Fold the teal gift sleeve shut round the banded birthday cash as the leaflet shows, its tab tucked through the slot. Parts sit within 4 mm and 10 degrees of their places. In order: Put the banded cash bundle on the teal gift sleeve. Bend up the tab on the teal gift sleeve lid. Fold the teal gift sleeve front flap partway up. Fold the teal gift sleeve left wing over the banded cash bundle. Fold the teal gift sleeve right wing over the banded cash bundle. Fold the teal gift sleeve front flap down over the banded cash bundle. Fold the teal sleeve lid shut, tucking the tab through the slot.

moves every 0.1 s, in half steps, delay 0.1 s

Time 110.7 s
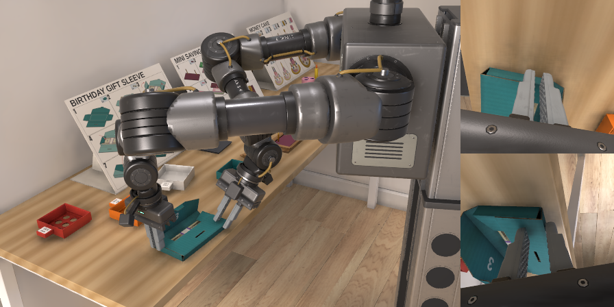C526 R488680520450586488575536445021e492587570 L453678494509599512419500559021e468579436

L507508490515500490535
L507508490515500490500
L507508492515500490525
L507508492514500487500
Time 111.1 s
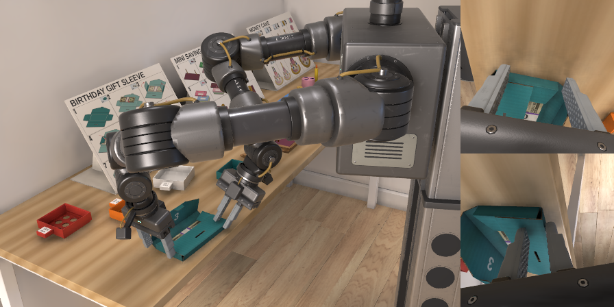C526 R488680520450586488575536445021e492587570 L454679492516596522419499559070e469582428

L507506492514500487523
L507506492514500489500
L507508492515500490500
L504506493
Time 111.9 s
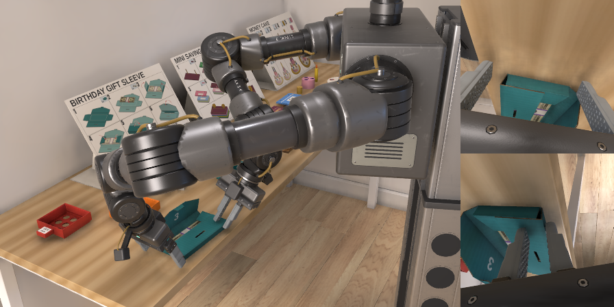C526 R488680520450586488575536445021e492587570 L456681489524591534419499559100e471586422

hold
L499502502
L501502502
hold
hold
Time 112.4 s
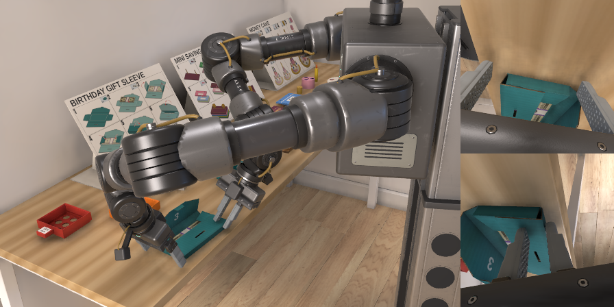C526 R488680520450586488575536445021e492587570 L457681490524591534419499559100e471586422

hold
L502502509
L506504516500500500497
R499512502 L508506521
R499510502 L507504519
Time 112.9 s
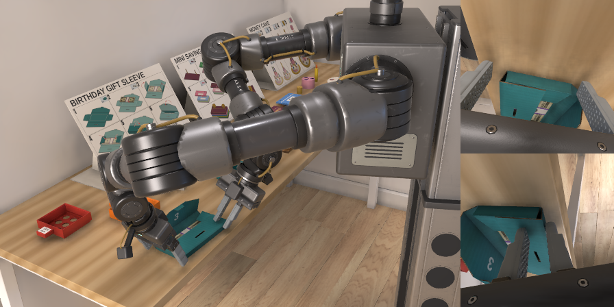C526 R488680520450586488575536445021e492587570 L458682492524591534419499559099e471587423

L504502514
hold
hold
L499502502501500498492
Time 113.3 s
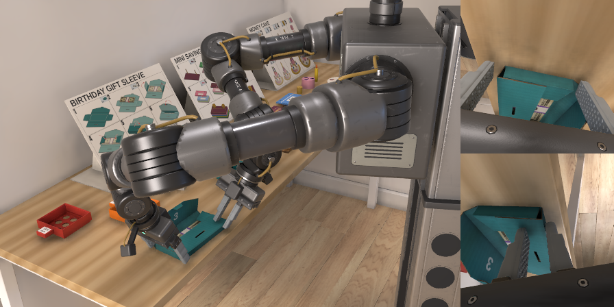C526 R488680520451586488575536445021e492587571 L459682494524591534419499559097e471587424

L500502500
L500502500500500500492
Le500492500
L501502498
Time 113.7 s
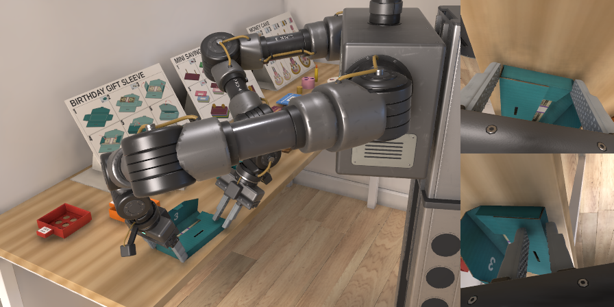C526 R488680521450586488575536445022e492587571 L459682494525591534419500559083e471587424

hold
R504514499
hold
hold
L501502498500500500509
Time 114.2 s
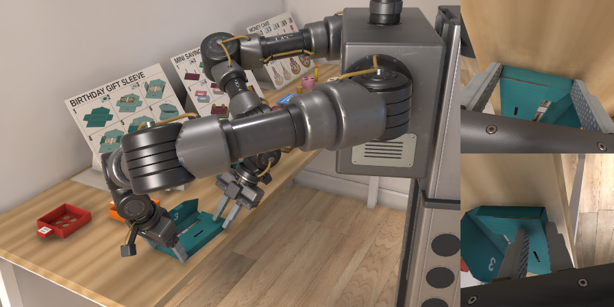C526 R488680521450586488575536445022e492587571 L459682494525591534419500559083e471586424

hold
hold
hold
L498500501500502500505
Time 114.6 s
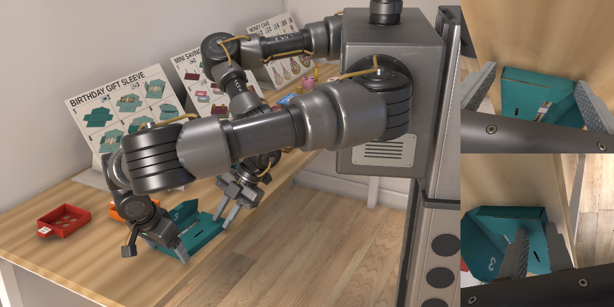C526 R488680521450586488575536445022e492587570 L459682493525591534419500559092e471586424

hold
L492496493
L481492478
L460482480493498502483
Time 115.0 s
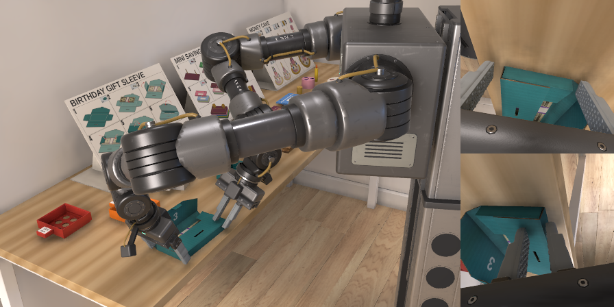C526 R488680521450586488575536445022e492587570 L458681493525591534419500559097e471585424

L438468499484498506500
L423456530476500510466
L419452549469502512500
L431458565468502511478
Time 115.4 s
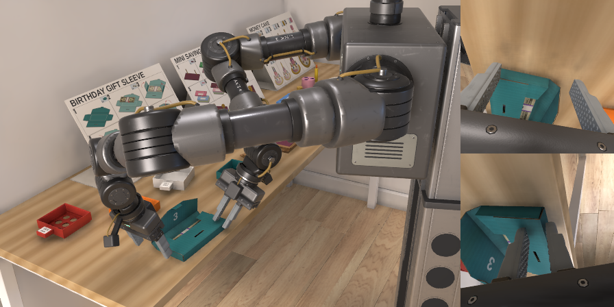C526 R488680521450586488575536445022e492587570 L447675493521595524419503559067e467578438

R502514499 L449466581468502509500
L479482588469502506500
L512496587472502502500
L537508580475502501500
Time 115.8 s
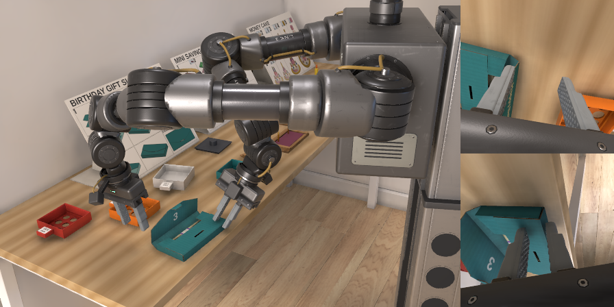C526 R488680520450586488575536445021e492587570 L439669508516599504420511558052e467574468

L555514574480502498500
L557516562482502497497
L551516552487502496500e526508576
L541512531489502495500
